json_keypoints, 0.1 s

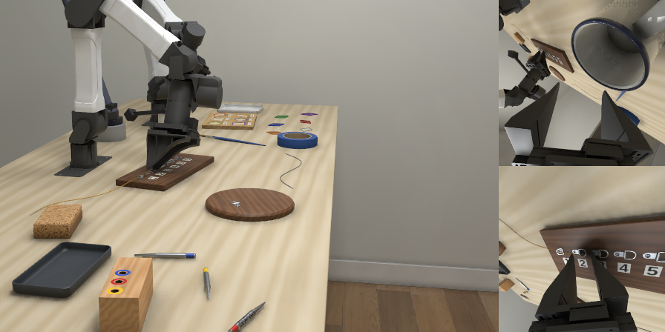R 257 -364 34, -5 -38 -92, 15 91 -38, 29. L 215 37 109, 33 -73 -60, 52 67 -52, 75. Camera 753 -1812 432, -18 95 -26, 98 19 1
{"right": {"points": [262.6, -319.0, 144.8, 253.0, -386.8, 43.2, 260.1, -342.1, 24.5]}, "left": {"points": [175.7, 123.6, 181.1, 240.0, 68.5, 83.7, 190.4, 4.6, 133.4]}}

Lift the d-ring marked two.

{"right": {"points": [262.5, -319.8, 145.1, 253.1, -387.0, 43.1, 259.9, -342.0, 24.7]}, "left": {"points": [175.6, 123.5, 181.1, 239.8, 68.5, 83.6, 190.2, 4.5, 133.3]}}
